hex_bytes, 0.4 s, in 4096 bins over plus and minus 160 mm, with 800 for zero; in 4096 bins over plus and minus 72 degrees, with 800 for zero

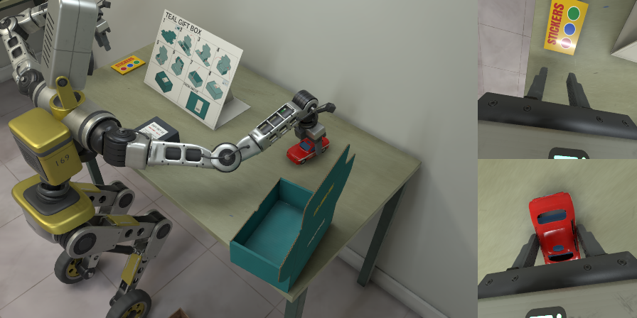R 235 1005 1067, 21 97 15, 60 0 -80, 65. L -537 901 1536, 9 99 11, 73 1 -68, 35. Base. Camera 1818, 0 71 71, 100 1 0

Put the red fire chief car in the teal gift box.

7A28DC4417C383A88470C800800800800800800AF7800800800
